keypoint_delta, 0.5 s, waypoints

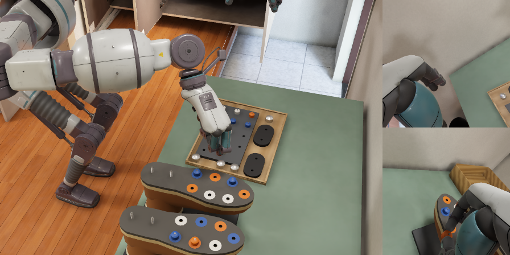R 55 841 816, 0 100 1, 43 1 -90, 3, tips 24 42 133, 27 73 135, 9 56 79. L 187 705 1304, 0 100 0, -97 0 26, 119, tips 22 14 152, 30 -130 154, 6 -130 154. Base. Camera 1052, 0 69 73, 100 0 0

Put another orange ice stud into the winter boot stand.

R500506438503501495499500503t501507497i501493496m500499501 L500501500500499500500500500 B500500500
